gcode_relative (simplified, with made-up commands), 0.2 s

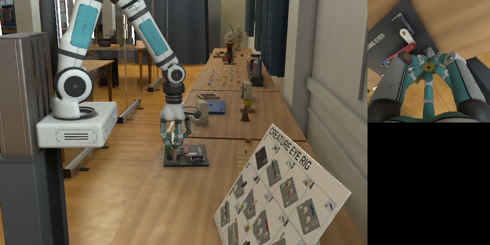R 382 103 87, 0 0 -100, -100 -7 0, 21, tips 0 -19 146, 17 -5 145, 11 15 146, -11 15 146, -18 -6 145. Base. Camera 401 -1312 551, 1 96 -26, 100 -1 0

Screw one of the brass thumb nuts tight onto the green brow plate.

G91 G1 X0.0 Y0.4 Z0.6 A0.0 B0.0 C0.0 S5.2
M100 (thumb) 0.0 2.1 -0.9
M100 (index) -2.9 0.7 -1.3
M100 (middle) -1.9 -2.3 -2.0
M100 (ring) 1.8 -2.3 -1.8
M100 (little) 2.8 0.5 -2.0
